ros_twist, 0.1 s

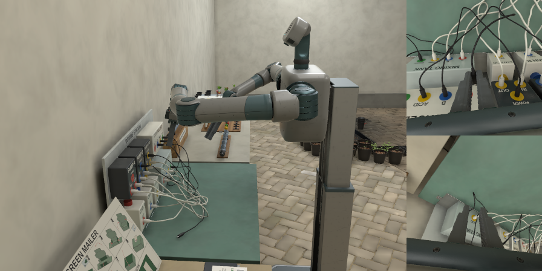R 498 -400 195, 47 33 -82, -58 82 0, 22. L 655 -70 273, 23 2 -97, -9 100 0, 11. Base. Camera 288 1671 887, 11 -94 -31, -99 -11 -3

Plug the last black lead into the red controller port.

right_twist: {linear: {x: -0.001, y: -0.003, z: 0.001}, angular: {x: 0.00, y: 0.00, z: 0.00}}
right_gripper: {position: 0.022}
left_twist: {linear: {x: 0.080, y: -0.044, z: -0.090}, angular: {x: 0.08, y: 0.02, z: -0.11}}
left_gripper: {position: 0.000}
cmd_vel: {linear: {x: 0.000, y: 0.000}, angular: {z: 0.00}}
